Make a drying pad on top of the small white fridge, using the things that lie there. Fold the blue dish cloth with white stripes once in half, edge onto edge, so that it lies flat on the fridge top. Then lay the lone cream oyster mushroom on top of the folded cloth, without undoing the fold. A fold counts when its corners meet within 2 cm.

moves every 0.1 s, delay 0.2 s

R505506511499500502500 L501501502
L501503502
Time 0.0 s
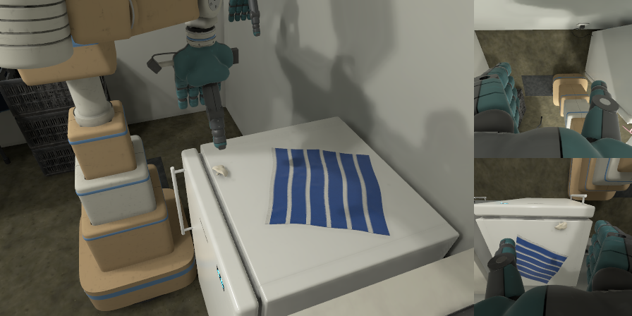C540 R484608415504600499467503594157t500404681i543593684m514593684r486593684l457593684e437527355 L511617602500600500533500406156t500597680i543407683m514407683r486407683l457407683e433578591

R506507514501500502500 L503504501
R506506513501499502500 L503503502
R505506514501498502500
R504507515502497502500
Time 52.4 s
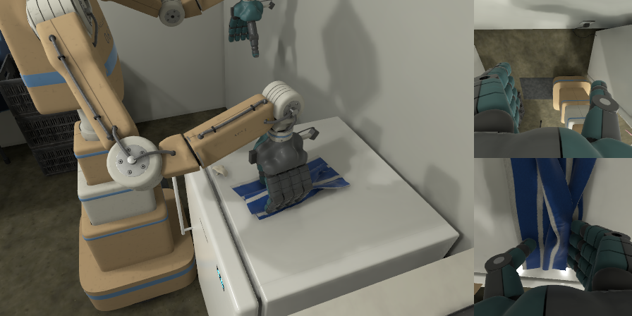C540 R525658403501600499544499410071t500450680i543546683m514546683r486546683l457546683e449607379 L511639602500600500533500406156t500597680i543407683m514407683r486407683l457407683e433601591

R501505500t500489500i500506500m500508500r500508500l500506500
R501505500t500492500i500503500m500504500r500504500l500503500
R501504500t500489500i500505500m500506500r500506500l500505500
R501504500t500490500m500504500
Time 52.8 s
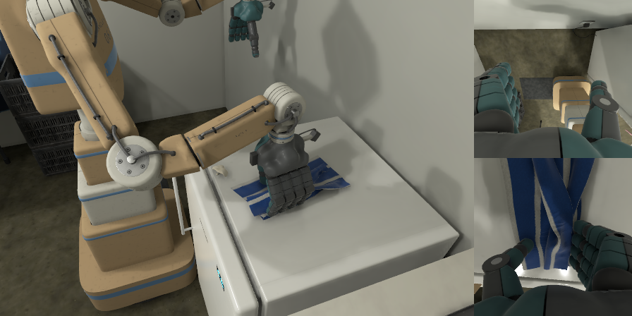C540 R526658402501600499544499410083t500444680i543552683m514552683r486552683l457552683e450606378 L511639602500600500533500406156t500597680i543407683m514407683r486407683l457407683e433601591

Rm500503500r500504500
R500503502t500495500
R500496503499500500500t500498500i500499500m500499500r500499500l500499500
R500487503t500507500i500497500m500497500r500497500l500497500
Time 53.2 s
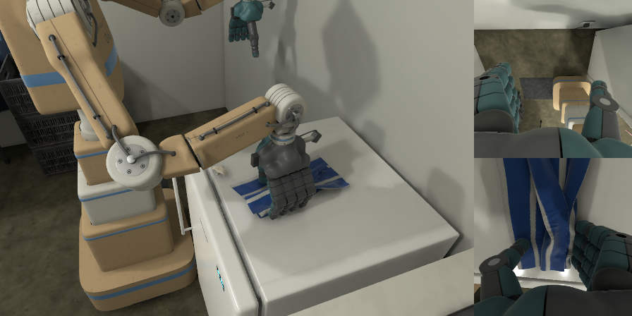C540 R526659401501600499544499410095t500435680i543556683m514556683r486556683l457556683e450606378 L511639602500600500533500406156t500597680i543407683m514407683r486407683l457407683e433601591

R500479503500500500500t500503500i500501500m500501500r500501500l500501500
R500477503t500505500i500501500m500501500r500501500l500501500
R501478502501499501500t500503500
R501482502
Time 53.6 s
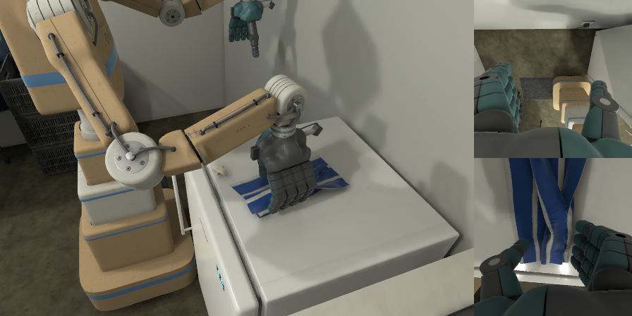C540 R526652401501600499544499410092t500438680i543555683m514555683r486555683l457555683e451603376 L511639602500600500533500406156t500597680i543407683m514407683r486407683l457407683e433601592

R501490503
hold
hold
hold
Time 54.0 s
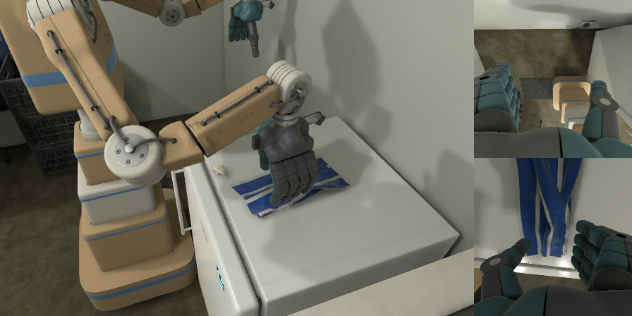C540 R526645401500600500545500411090t500440680i543555683m514555683r486555683l457555683e452597374 L511639602500600500533500406156t500597680i543407683m514407683r486407683l457407683e433601592

hold
hold
hold
R501501503
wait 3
R500502503500495500500t500505500i500495500m500495500r500495500l500495500
R500502502500489500500
R500501501500486500500t500505500i500495500m500495500r500495500l500495500
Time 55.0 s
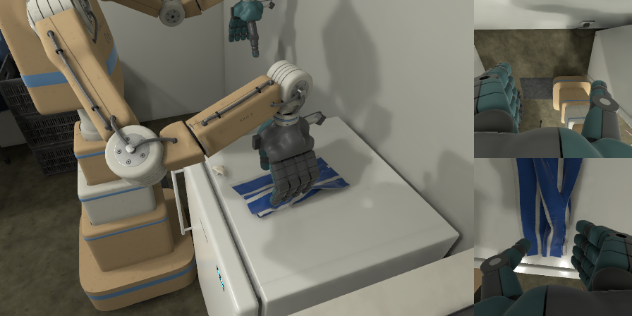C540 R526645401500600500546500411090t500440680i543555683m514555683r486555683l457555683e453598374 L511639602500600500533500406156t500597680i543407683m514407683r486407683l457407683e433601592

R500501501500484500500t500505500i500495500m500495500r500495500l500495500
R500502502499483500500t500505500i500495500m500495500r500495500l500495500
R500502502499482500500t500505500i500495500m500495500r500495500l500495500
R500502502500482500500t500505500i500495500m500495500r500495500l500495500
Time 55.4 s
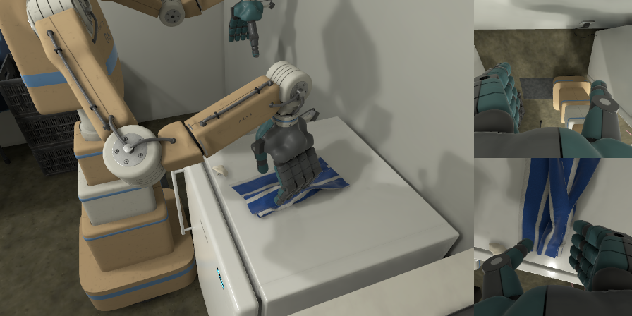C540 R526645400501600500564500423079t500445680i543549683m514549683r486549683l457549683e452597374 L511639602500600500533500406156t500597680i543407683m514407683r486407683l457407683e433601592

R500501501500482500500t500505500i500495500m500495500r500495500l500495500
R500501501499482500500t500505500i500495500m500495500r500495500l500495500
R500502501499482500500t500505500i500495500m500495500r500495500l500495500
R500502501500482501500t500505500i500495500m500495500r500495500l500495500
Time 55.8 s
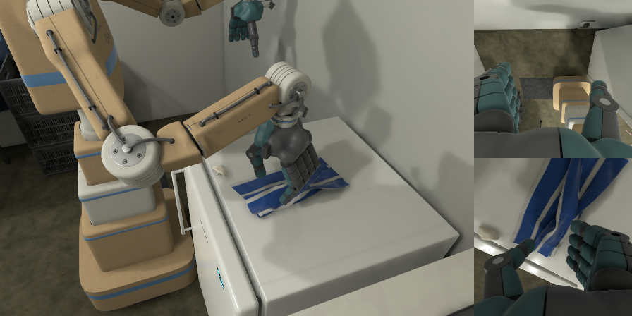C540 R526645400501600500583499445068t500450680i543544683m514544683r486544683l457544683e452597373 L511639602500600500533500406156t500597680i543407683m514407683r486407683l457407683e433601592

R500501501500482500500t500505500i500495500m500495500r500495500l500495500
R500501501500482500500t500505500i500495500m500495500r500495500l500495500
R500502501500482500500t500505500i500495500m500495500r500495500l500495500
R501502502500483500500t500505500i500495500m500495500r500495500l500495500
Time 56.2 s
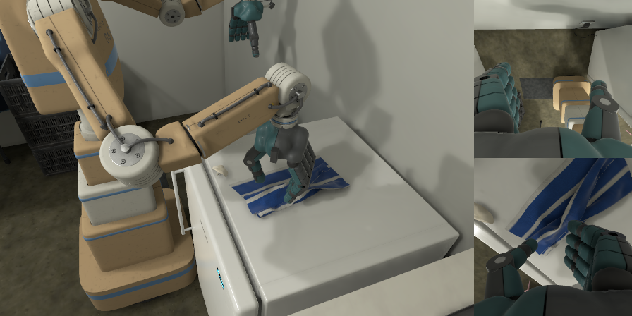C540 R526646399501600500595499470058t500454680i543538684m514538684r486538684l457538684e451596372 L511639602500600500533500406156t500597680i543407683m514407683r486407683l457407683e433601592

R500501502499483500500t500505500i500495500m500495500r500495500l500495500
R500501502499482500500t500505500i500495500m500495500r500495500l500495500
R500501501500482500500t500505500i500495500m500495500r500495500l500495500
R500502501500482500500t500505500i500495500m500495500r500495500l500495500
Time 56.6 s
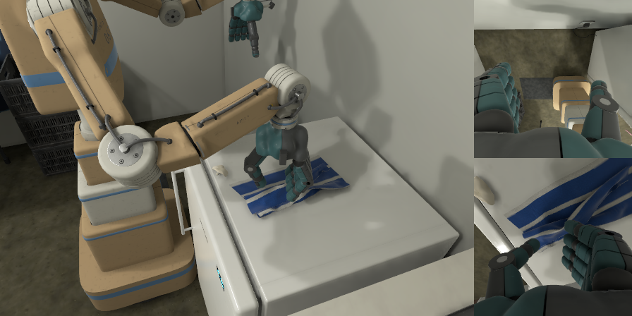C540 R526646398501600500600499497047t500459680i543532684m514532684r486532684l457532684e451596372 L511639602500600500533500406156t500597680i543407683m514407683r486407683l457407683e433601592

R500502501500482500500t500505500i500495500m500495500r500495500l500495500
R500502501500482500500t500505500i500495500m500495500r500495500l500495500
R500501501500482500500t500505500i500495500m500495500r500495500l500495500
R500501501500482500500t500505500i500495500m500495500r500495500l500495500
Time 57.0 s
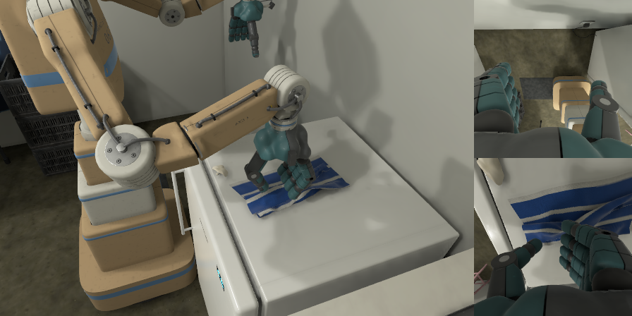C540 R526646398502600501597498525037t500464680i543526683m514526683r486526683l457526683e450595371 L511639602500600500533500406156t500597680i543407683m514407683r486407683l457407683e433601592

R501501502500482500500t500505500i500495500m500495500r500495500l500495500
R501502502500482500500t500505500i500495500m500495500r500495500l500495500
R500502501500482500500t500505500i500495500m500495500r500495500l500495500
R500501501500482500500t500505500i500495500m500495500r500495500l500495500
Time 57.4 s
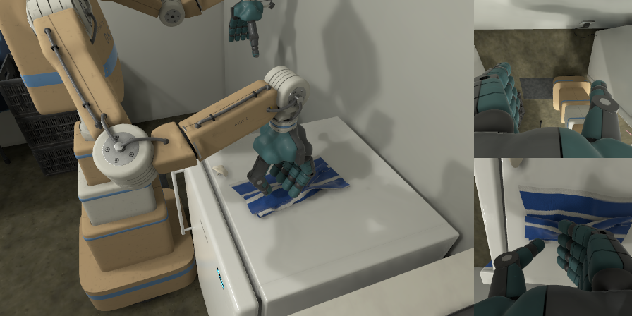C540 R526646397502600501586498551026t500469680i543520683m514520683r486520683l457520683e449594370 L511639602500600500533500406156t500597680i543407683m514407683r486407683l457407683e433601592

R500501501500483500500t500505500i500495500m500495500r500495500l500495500
R500502501500483500500t500505500
R500502501500482500500t500505500
R500502501500482500500t500505500
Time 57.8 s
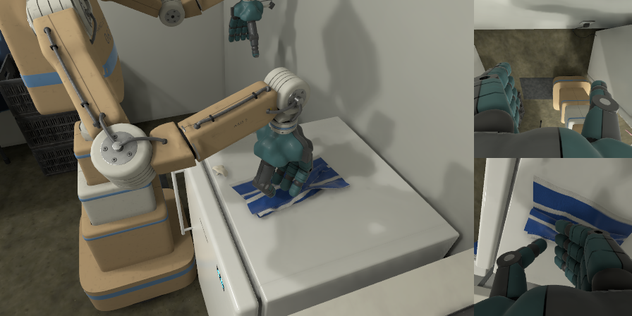C540 R525646396502600502569497573015t500474680i543514683m514514683r486514683l457514683e449593370 L511639602500600500533500406156t500597680i543407683m514407683r486407683l457407683e433601592

R500502501500482500500t500505500
R500502502500482500500t500505500
R500502502500482500500t500505500
R500502501500482500500t500501500i500499500m500499500r500499500l500499500
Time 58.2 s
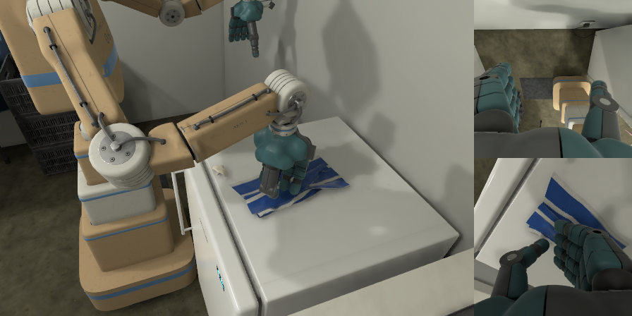C540 R525647395501600503545497589008t500479680i543513683m514513683r486513683l457513683e449593369 L511639602500600500533500406156t500597680i543407683m514407683r486407683l457407683e433601592

R501501501500482500500t500505498i500497499m500497499r500497499l500497499
R501502501500482500500t500501500i500499500m500499500r500499500l500499500
R500502501500482500500t500505498i500499499m500499499r500499499l500499499
R500502501500483500500t500508497i500498499m500498499r500498499l500498499
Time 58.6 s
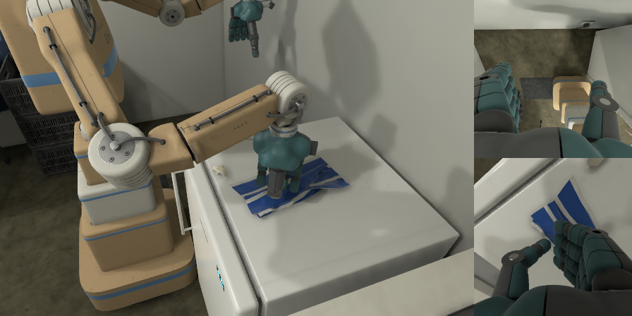C540 R525647395501600503519496598003t500483680i543512683m514512683r486512683l457512683e448593369 L511639602500600500533500406156t500597680i543407683m514407683r486407683l457407683e433601592

R500502501500484500500t500500501i500502501m500502501r500502501l500502501
R500502502500490500500i500502501m500502501r500502501l500502501
hold
hold
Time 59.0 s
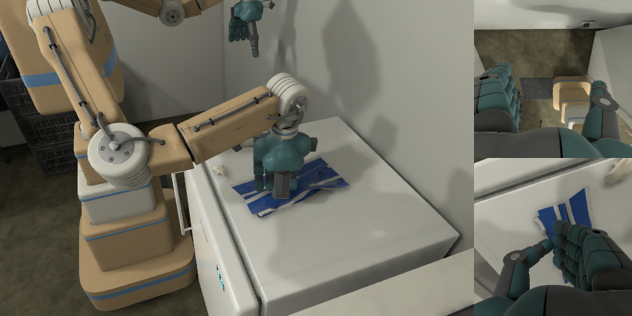C540 R525648394500600504494496600000t500486679i543511683m514511683r486511683l457511683e448593369 L511639602500600500533500406156t500597680i543407683m514407683r486407683l457407683e433601592

R501502502500492500500
R501503502500484500500
R500503501500482501500
R500504501500482501500
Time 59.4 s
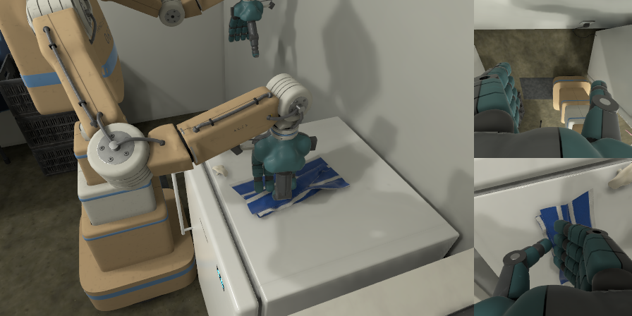C540 R525648394500600504484496599003t500484680i543512683m514512683r486512683l457512683e448593369 L511639602500600500533500406156t500597680i543407683m514407683r486407683l457407683e433601592

R500509502500484500500
R500515502500487500500
R500519502500492500500
R500520502
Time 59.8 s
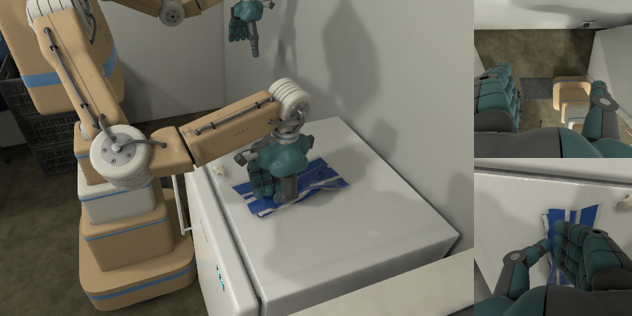C540 R525651393498600504460496591003t500484680i543512683m514512683r486512683l457512683e448594369 L511639602500600500533500406156t500597680i543407683m514407683r486407683l457407683e433601592

R500516503
R501510503
R500505503
hold
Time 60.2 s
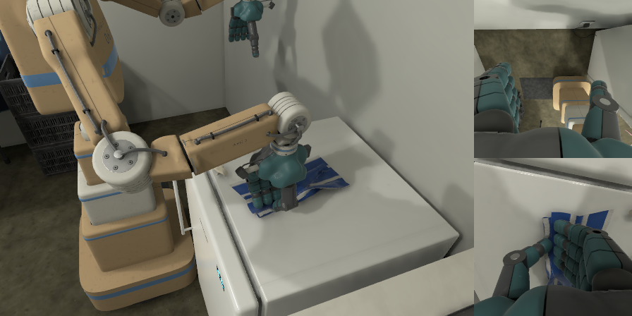C540 R525658393498600504455495589003t500484680i543512683m514512683r486512683l457512683e447599372 L511639602500600500533500406156t500597680i543407683m514407683r486407683l457407683e433601592

Ri500501500
hold
Rt500496500i500504500m500503500r500503500l500503500
R500504504
R499504505t500495501i500505500m500503500r500503500l500503500
R499504506t500493501i500506500m500504500r500504500l500504500
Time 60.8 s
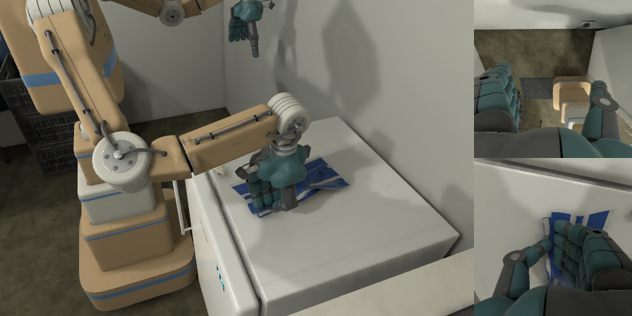C540 R525658393498600504455496589003t500484680i543513683m514513683r486513683l457513683e447599372 L511639602500600500533500406156t500597680i543407683m514407683r486407683l457407683e433601592

R499504506t500492501i500506500
R499504506t500491501i500508500m500504500r500504500l500504500
R499504506t500491501i500507500
Ri500507500
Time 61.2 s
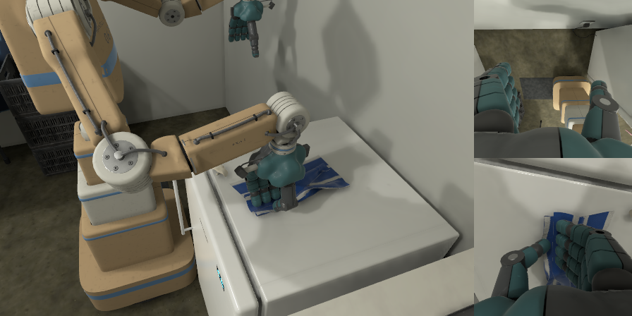C540 R524658394498600504455496589011t500480680i543517683m514517683r486517683l457517683e447600372 L511639602500600500533500406156t500597680i543407683m514407683r486407683l457407683e433601591

Rt500493502i500506501
R500504503t500499500i500501500
Rt500506498i500498499m500497499r500497499l500497499
Rt500512497i500495499m500495499r500495499l500495499
Rt500514495i500494498m500494498r500494498l500494498
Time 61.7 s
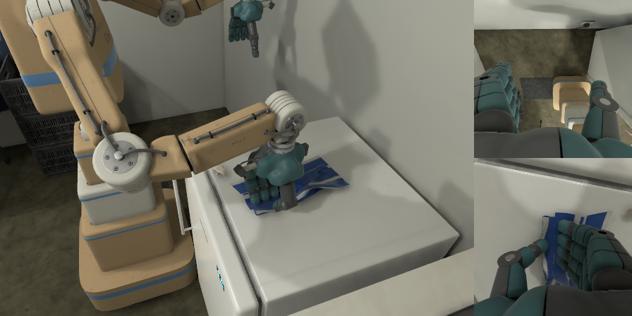C540 R524658395499600504455496589019t500476679i543521683m514521683r486521683l457521683e447600372 L511639602500600500533500406156t500597680i543407683m514407683r486407683l457407683e433601591

hold
Rt500505499i500498500m500498500r500498500l500498500
Rt500500501
Rt500496503i500501501m500501501r500501501l500501501
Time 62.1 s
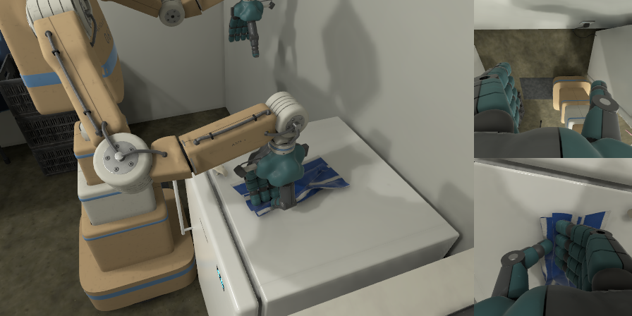C540 R524659395498600504455496589002t500487676i543515681m514515681r486515681l457515681e447601372 L511639602500600500533500406156t500597680i543407683m514407683r486407683l457407683e433601591

Rt500494503i500501501m500501501r500501501l500501501
hold
Rt500495502i500501501m500501501r500501501l500501501
hold
